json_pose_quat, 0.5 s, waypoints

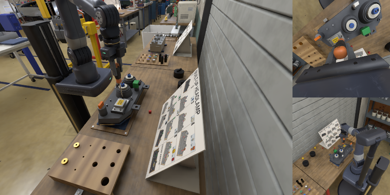R 378 -171 1117, 0 0 -100, 27 96 0, 32. Base. Camera 649 -701 1417, -20 76 -63, 97 23 -3
{"arm": {"position": [0.378, -0.171, 1.117], "rotation": [0.000, 0.138, 0.990, 0.000], "gripper": 0.032}, "base": [0.000, 0.000, 0.000]}

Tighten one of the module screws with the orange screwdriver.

{"arm": {"position": [0.378, -0.174, 1.122], "rotation": [-0.003, -0.020, 1.000, 0.002], "gripper": 0.000}}
